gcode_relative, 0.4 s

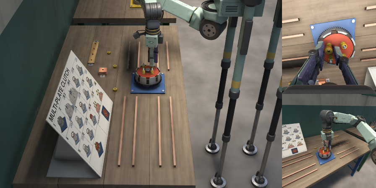R 524 221 117, 0 0 -100, 15 99 0, 23. Base. Camera 535 1714 1052, 2 -80 -60, -100 -2 -1

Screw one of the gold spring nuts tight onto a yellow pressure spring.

G91 G1 X0.0 Y0.0 Z0.0 A-0.1 B-0.1 C48.4 S22.7
